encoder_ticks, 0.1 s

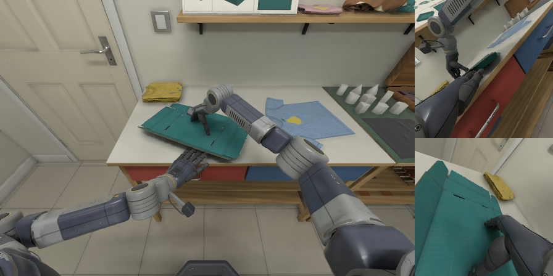R joints 3 73 -62 48 56 -62 3, 669 33 822, 0 -1 -100, 81 59 -1, 96, tips 14 -14 122, 21 106 124, 4 107 125, -13 107 122, -28 104 102. L joints 60 58 -116 124 2 -51 61, 429 55 779, 32 -17 -93, -82 44 -36, 28, tips 55 -104 74, 28 -145 95, 3 -149 107, -18 -144 98, -40 -123 85. Torso joints 453. Base. Head 0 46. Camera 112 1 1316, 70 0 -72, 0 -100 0
2077,2882,1346,2589,2686,1348,2080,96,14,-14,122,21,106,124,4,107,125,-13,107,122,-28,104,102,2728,2708,734,3454,2066,1466,2746,28,55,-104,74,28,-145,95,3,-149,107,-18,-144,98,-40,-123,85,453,0,0,2048,2047,2569

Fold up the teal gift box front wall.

2083,2859,1338,2602,2672,1368,2102,91,33,-12,122,21,106,124,4,103,126,-13,107,122,-28,104,102,2740,2697,724,3465,2044,1453,2751,34,55,-104,74,23,-144,96,5,-162,88,-18,-148,94,-40,-125,84,453,0,0,2048,2047,2568
